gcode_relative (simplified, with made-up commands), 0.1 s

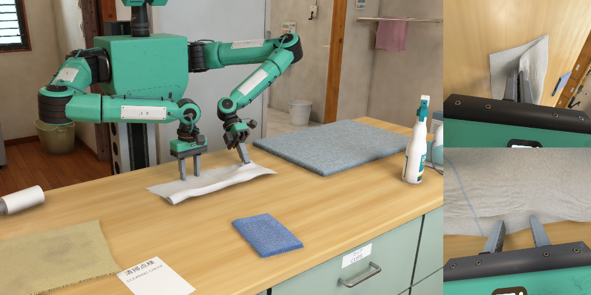R 568 -83 14, 1 0 -100, 7 -100 0, 42. L 590 125 22, 70 -10 -70, 70 -11 71, 2. Camera 1638 -673 543, -78 52 -34, 56 83 0

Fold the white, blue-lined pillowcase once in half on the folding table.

T1 G91 G1 X0.0 Y0.0 Z0.0 A0.0 B0.0 C-0.2 S42.1
T2 G91 G1 X-3.8 Y4.7 Z-0.4 A0.1 B0.1 C-3.9 S3.6
